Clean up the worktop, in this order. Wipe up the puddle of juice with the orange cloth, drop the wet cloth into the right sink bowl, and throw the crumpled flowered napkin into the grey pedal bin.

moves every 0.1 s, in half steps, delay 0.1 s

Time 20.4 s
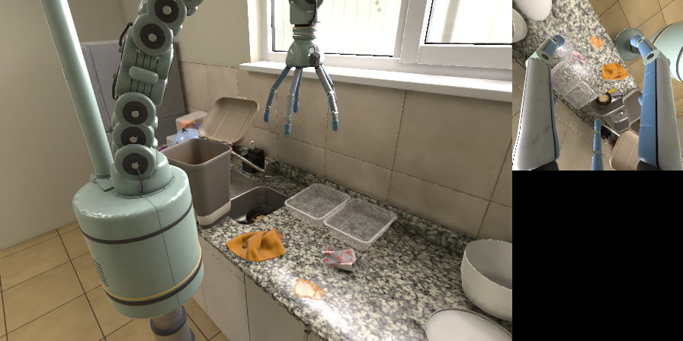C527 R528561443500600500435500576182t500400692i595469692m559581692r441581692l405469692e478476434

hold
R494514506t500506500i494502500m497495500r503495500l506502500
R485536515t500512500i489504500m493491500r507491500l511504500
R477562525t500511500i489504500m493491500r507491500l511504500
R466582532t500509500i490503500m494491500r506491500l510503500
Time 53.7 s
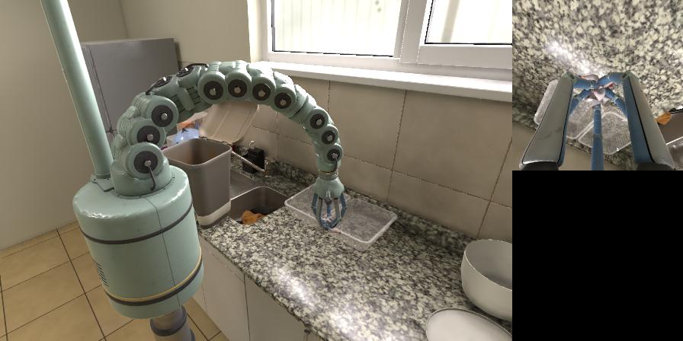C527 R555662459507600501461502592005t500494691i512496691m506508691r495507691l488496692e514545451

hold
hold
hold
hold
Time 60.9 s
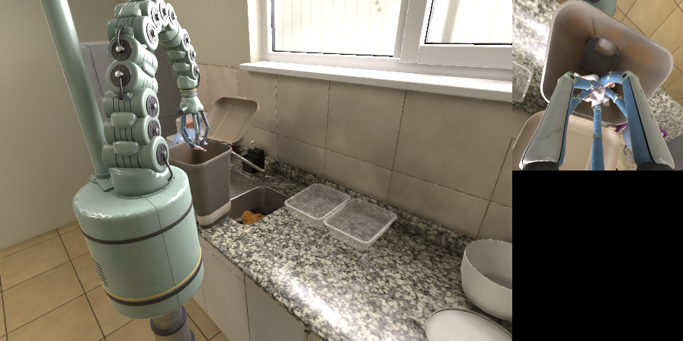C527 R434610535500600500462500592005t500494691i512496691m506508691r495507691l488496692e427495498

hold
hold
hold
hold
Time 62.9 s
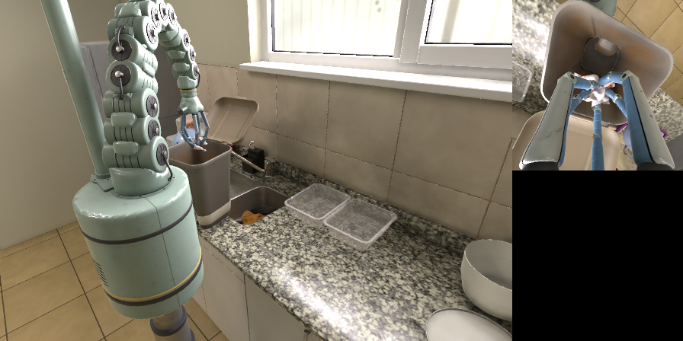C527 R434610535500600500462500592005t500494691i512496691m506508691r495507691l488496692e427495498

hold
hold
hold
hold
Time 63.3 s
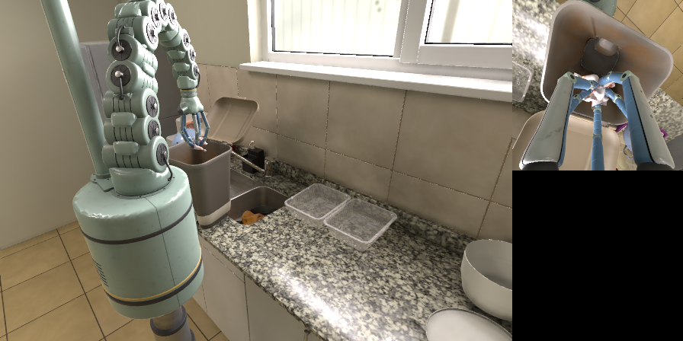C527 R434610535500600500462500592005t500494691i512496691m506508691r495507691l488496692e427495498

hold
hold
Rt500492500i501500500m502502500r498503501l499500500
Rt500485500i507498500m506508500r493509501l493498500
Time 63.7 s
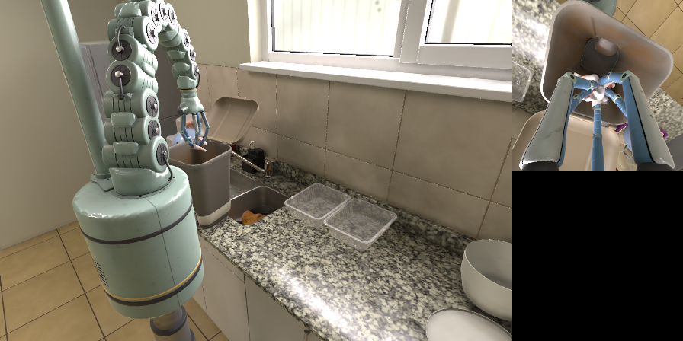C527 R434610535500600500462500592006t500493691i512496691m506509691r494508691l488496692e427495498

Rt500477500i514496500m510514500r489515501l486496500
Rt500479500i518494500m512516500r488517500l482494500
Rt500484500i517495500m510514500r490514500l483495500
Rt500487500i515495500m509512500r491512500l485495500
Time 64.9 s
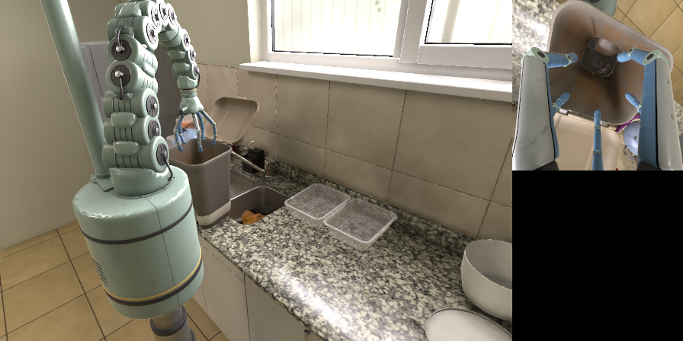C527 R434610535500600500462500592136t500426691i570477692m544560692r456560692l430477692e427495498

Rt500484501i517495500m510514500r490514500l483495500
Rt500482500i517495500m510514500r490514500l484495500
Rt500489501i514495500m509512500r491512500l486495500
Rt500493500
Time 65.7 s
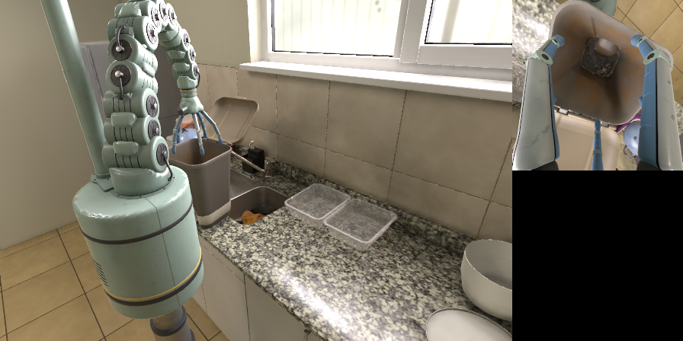C527 R434610535500600500462500592182t500399692i596469691m559581692r441581692l404469692e427495498

hold
hold
hold
hold
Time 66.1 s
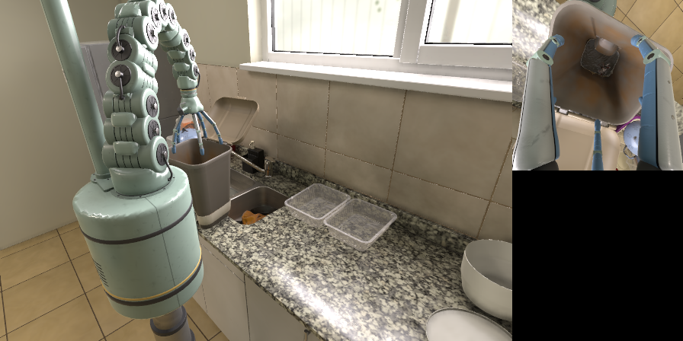C527 R434610535500600500462500592182t500399692i596469691m559581692r441581692l404469692e427495498

hold
hold
R500492498
R498472492
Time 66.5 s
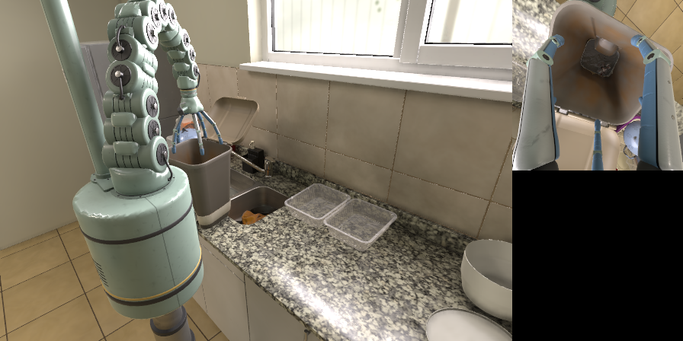C527 R434610535500600500462500592182t500399692i596469691m559581692r441581692l404469692e427495498

R497448486
R495422480
R495408474
R495406474
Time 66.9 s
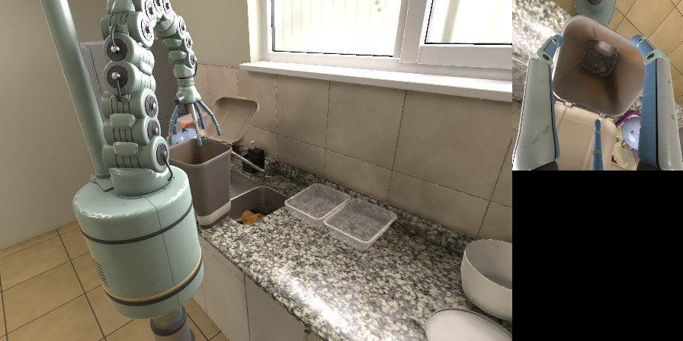C527 R433595531500600501462499592182t500399692i596469691m559581692r441581692l404469692e426486489

R495412474
R497432480
R499454488
R498478494
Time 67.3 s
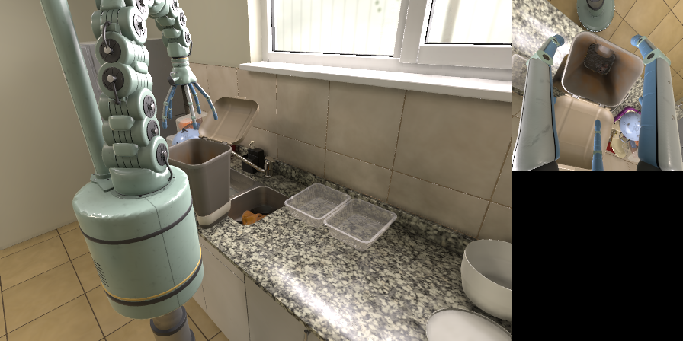C527 R432579527500600501462499592182t500399692i596469691m559581692r441581692l404469692e424478480

hold
hold
hold
hold
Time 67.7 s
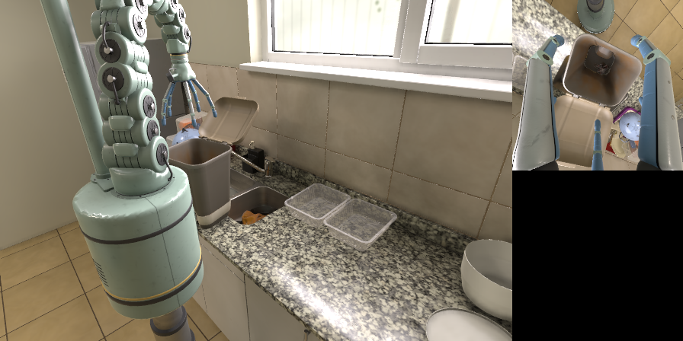C527 R432579527500600500462500592182t500399692i596469691m559581692r441581692l404469692e424478480

hold
hold
hold
hold
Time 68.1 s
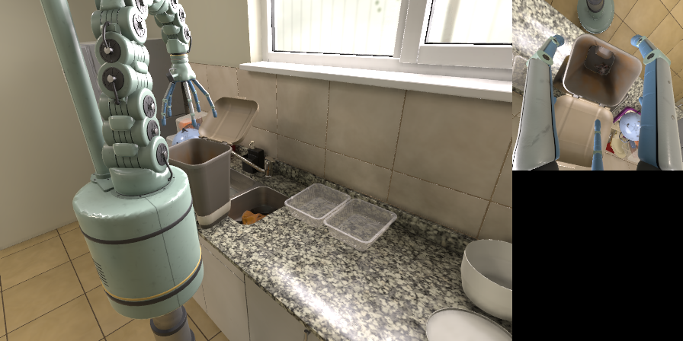C527 R432579527500600500462500592182t500399692i596469691m559581692r441581692l404469692e424478480

hold
hold
hold
hold
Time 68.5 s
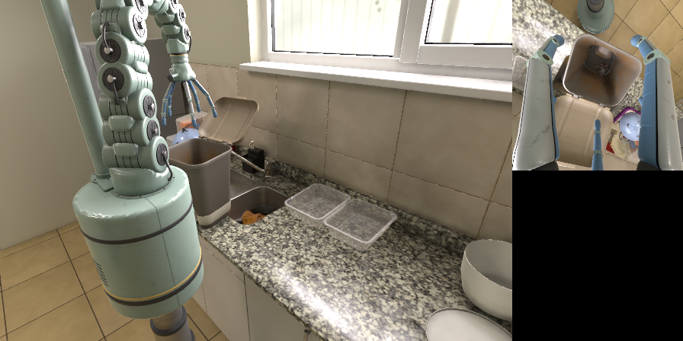C527 R432579527500600500462500592182t500399692i596469691m559581692r441581692l404469692e424478480

hold
hold
hold
hold
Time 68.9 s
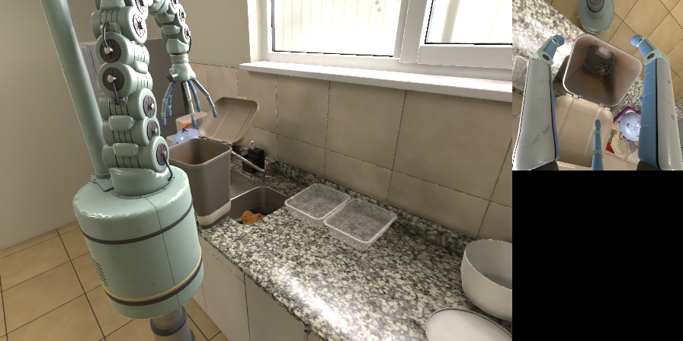C527 R432579527500600500462500592182t500399692i596469691m559581692r441581692l404469692e424478480

hold
hold
hold
hold
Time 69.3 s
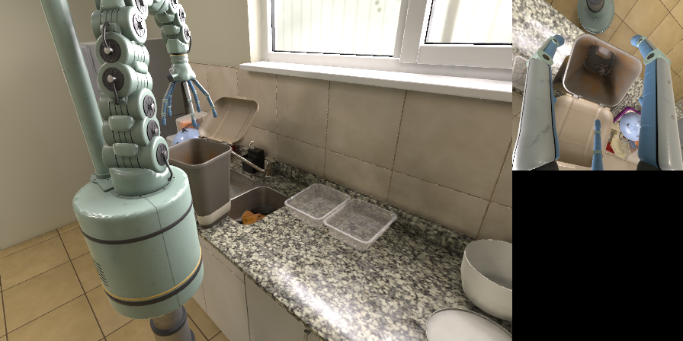C527 R432579527500600500462500592182t500399692i596469691m559581692r441581692l404469692e424478480

hold
hold
hold
hold
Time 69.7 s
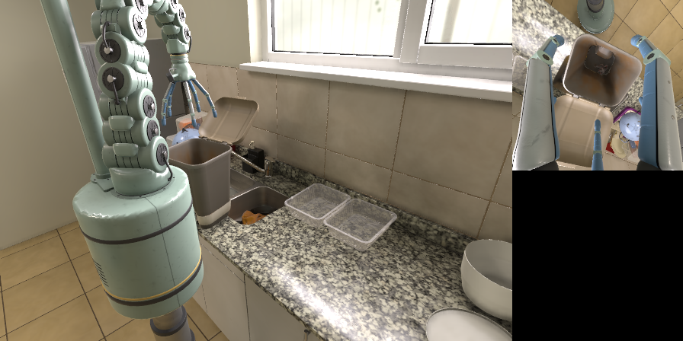C527 R432579527500600500462500592182t500399692i596469691m559581692r441581692l404469692e424478480

hold
hold
hold
hold
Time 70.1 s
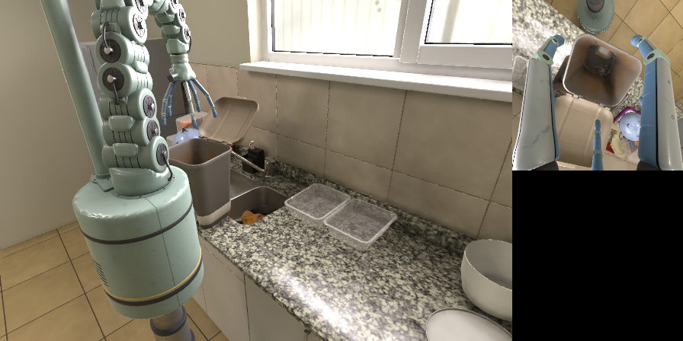C527 R432579527500600500462500592182t500399692i596469691m559581692r441581692l404469692e424478480

hold
hold
hold
hold
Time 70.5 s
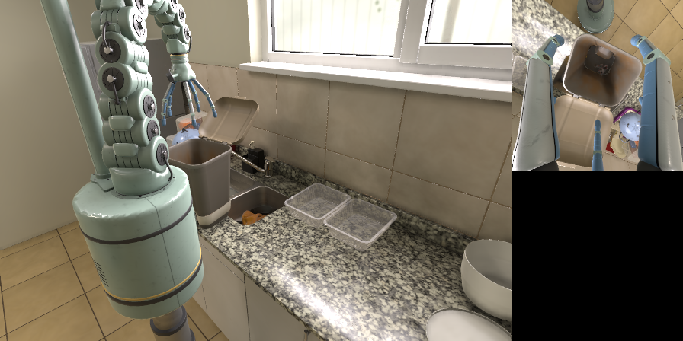C527 R432579527500600500462500592182t500399692i596469691m559581692r441581692l404469692e424478480

hold
hold
hold
hold
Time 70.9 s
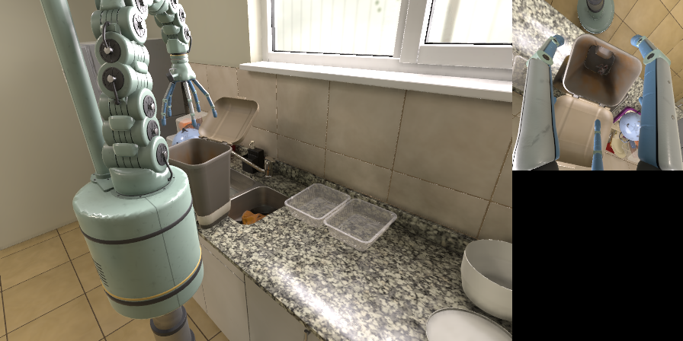C527 R432579527500600500462500592182t500399692i596469691m559581692r441581692l404469692e424478480

hold
hold
hold
hold
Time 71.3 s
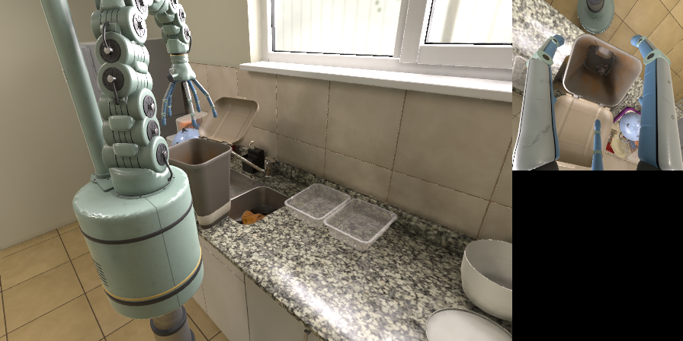C527 R432579527500600500462500592182t500399692i596469691m559581692r441581692l404469692e424478480

hold
hold
hold
hold
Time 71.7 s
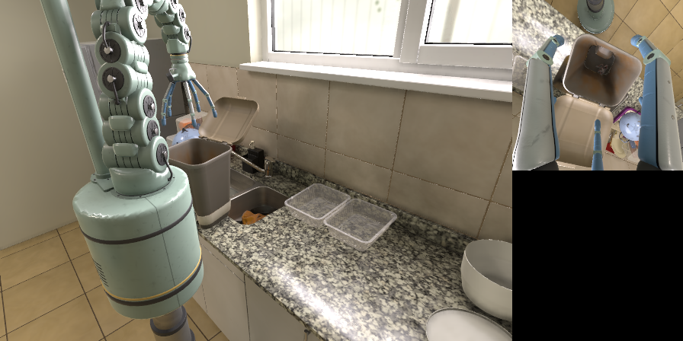C527 R432579527500600500462500592182t500399692i596469691m559581692r441581692l404469692e424478480

hold
hold
hold
hold
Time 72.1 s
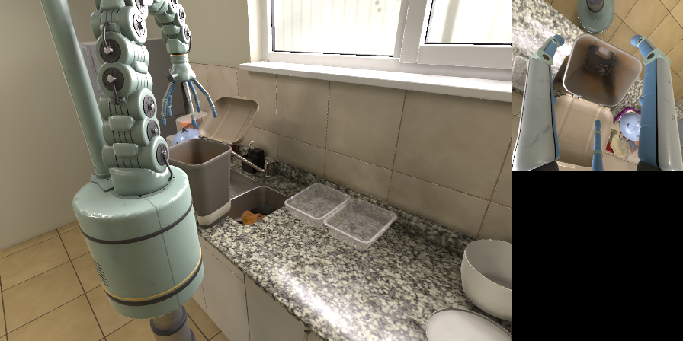C527 R432579527500600500462500592182t500399692i596469691m559581692r441581692l404469692e424478480

done
